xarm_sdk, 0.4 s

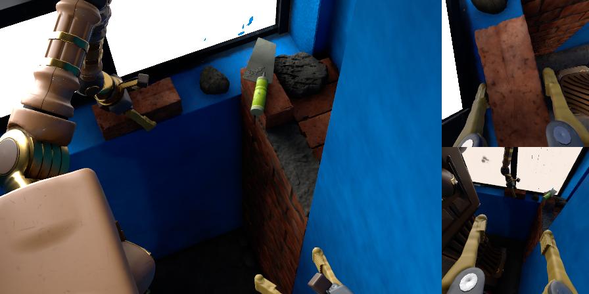R 386 -79 306, -17 89 -42, 98 11 -18, 100. L 276 511 27, 47 3 -88, 3 -100 -2, 96. Camera 183 -370 1366, 15 46 -88, 93 -37 -3
right.set_servo_cartesian([385.6, -79.2, 306.4, -156.6, -62.6, 75.1])
right.set_gripper_position(850)
left.set_servo_cartesian([275.9, 510.8, 26.6, -178.6, -28.0, 1.2])
left.set_gripper_position(820)

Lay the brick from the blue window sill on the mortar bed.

right.set_servo_cartesian([385.5, -79.3, 306.4, -156.7, -62.6, 75.2])
left.set_servo_cartesian([276.4, 510.0, 26.9, -178.6, -28.0, 1.2])
left.set_gripper_position(564)
